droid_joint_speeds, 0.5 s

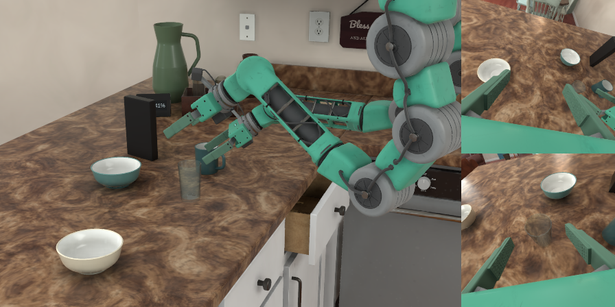R joints 6 -29 62 57 47 -50 151, 597 -207 146, 76 30 -57, 36 -93 0, 101. L joints -23 -21 41 101 141 84 -9, 538 74 319, 80 -8 -60, -10 -100 0, 104. Torso joints 602. Base. Camera -146 1435 798, 36 -87 -34, -93 -38 -1

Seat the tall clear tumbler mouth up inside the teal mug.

[-0.03, 0.13, -0.07, -0.11, -0.02, 0.07, -0.02, 0.00, 0.00, 0.00, 0.00, 0.00, 0.00, 0.00, 0.00, 0.00, 0.000, 0.000, 0.000, 0.000]
